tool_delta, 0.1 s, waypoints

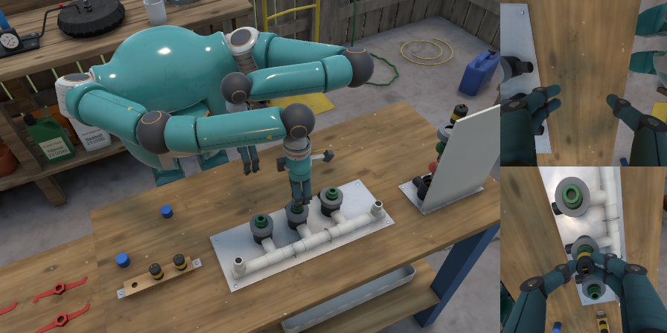R 50 749 590, 0 100 0, 21 0 -98, 16, tips 0 -16 144, 12 17 146, -12 17 146. L -79 756 726, -1 100 0, -34 -1 94, 67, tips 0 43 145, 12 -42 147, -12 -42 147. Base. Camera 1725, -6 73 68, 100 9 0

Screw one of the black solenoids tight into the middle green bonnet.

R502501500500500610486t500530483i500477490m500475489 L500500500500501499501t500500500i500500500m500500500 B500500500
